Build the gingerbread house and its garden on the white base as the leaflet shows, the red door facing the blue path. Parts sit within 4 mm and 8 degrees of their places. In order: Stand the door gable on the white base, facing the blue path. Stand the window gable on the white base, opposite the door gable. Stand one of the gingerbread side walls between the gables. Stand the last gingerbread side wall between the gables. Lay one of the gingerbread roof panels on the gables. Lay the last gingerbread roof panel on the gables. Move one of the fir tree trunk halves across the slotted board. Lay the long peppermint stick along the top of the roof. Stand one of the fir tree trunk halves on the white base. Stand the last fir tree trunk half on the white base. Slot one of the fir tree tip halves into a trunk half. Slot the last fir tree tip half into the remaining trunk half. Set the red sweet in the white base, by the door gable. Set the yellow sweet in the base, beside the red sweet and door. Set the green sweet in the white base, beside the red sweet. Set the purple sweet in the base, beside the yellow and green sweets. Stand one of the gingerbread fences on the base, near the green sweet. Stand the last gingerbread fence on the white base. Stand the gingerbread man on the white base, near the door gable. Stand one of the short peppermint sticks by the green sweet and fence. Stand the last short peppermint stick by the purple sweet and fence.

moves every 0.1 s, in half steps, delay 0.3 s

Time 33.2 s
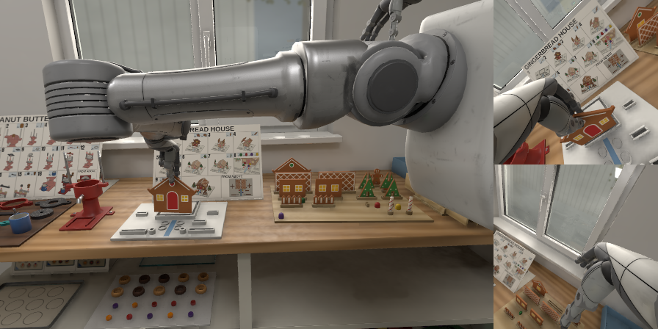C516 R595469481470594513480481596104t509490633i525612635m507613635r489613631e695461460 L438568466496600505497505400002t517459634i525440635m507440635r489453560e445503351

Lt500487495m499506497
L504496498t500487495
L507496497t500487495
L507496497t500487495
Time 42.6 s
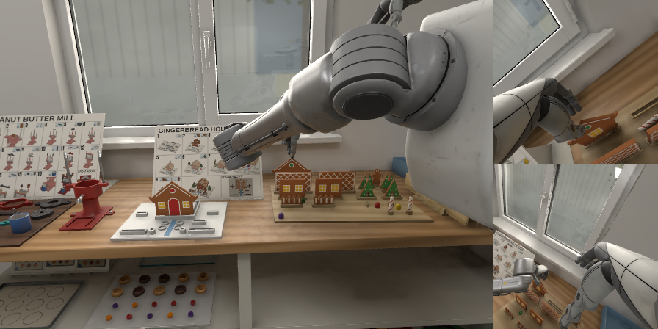C516 R595469481470594513480481596104t509490633i525612635m507613635r489613631e695461460 L542567531500600505495505400028t515471635i526427635m507428635r489456572e491537430

hold
L498498496
L495500497
hold
L499498497
hold
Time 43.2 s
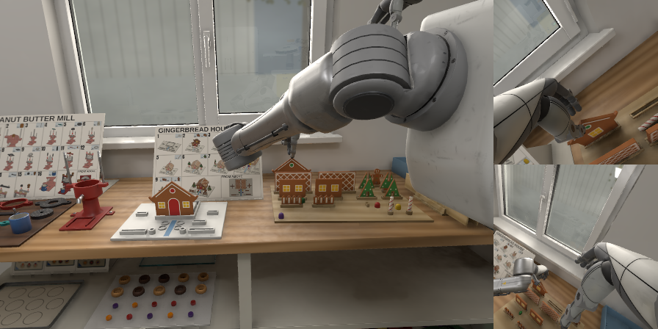C516 R595469481470594513480481596104t509490633i525612635m507613635r489613631e695461460 L541567531500600505495505400028t515471635i526427635m507428635r489456572e491537430

Lt500498500
L501510498t501495500i500504500m500504500
L501528498t501494500i500505500m500505500
L501536498t501494500i500505500
L501530498t501495500i500505500m500505500
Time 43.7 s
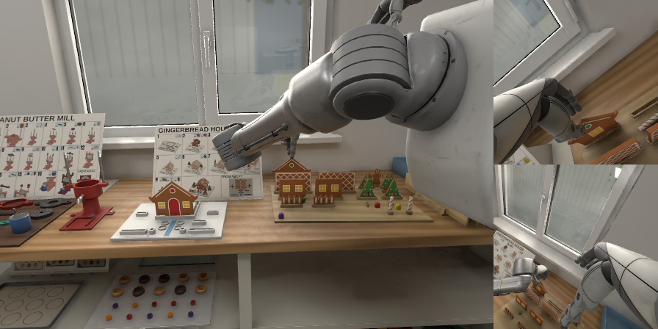C516 R595469481470594513480481596104t509490633i525612635m507613635r489613631e695461460 L541567531500600505495506400027t515470635i526427635m507428635r489456572e491537430

L501518498t501495500i500505500m500505500
Lt501495500i500505500m500505500
L501498498t501495500i500506500m500505500
Lt501495500i500505500m500505500
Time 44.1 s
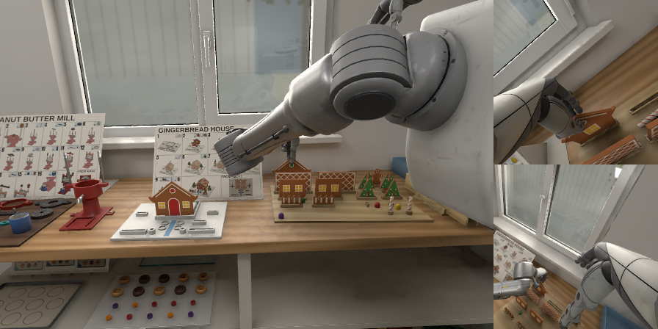C516 R595469481470594513480481596104t509490633i525612635m507613635r489613631e695461460 L541574531500600505495505400013t516463635i526434636m507434635r489456572e492540429

Li500506500m500505500
Lt500497499i500502499m499501499
Lt501491497i499504498m499502498r500500498
Lt502485494i498505497m499504497r500500497
